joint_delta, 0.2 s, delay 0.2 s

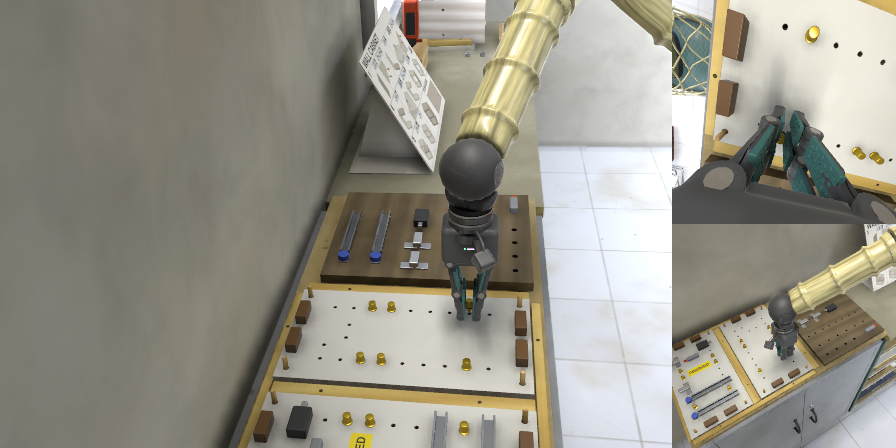R joints 134 28 47 112 -57 -62 -21, 664 -74 67, 0 0 -100, 99 -14 0, 10. Torso joints 546. Base. Camera 770 837 777, 8 -85 -52, -100 -4 -9

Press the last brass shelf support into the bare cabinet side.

R494500498502493505503490 B500500500
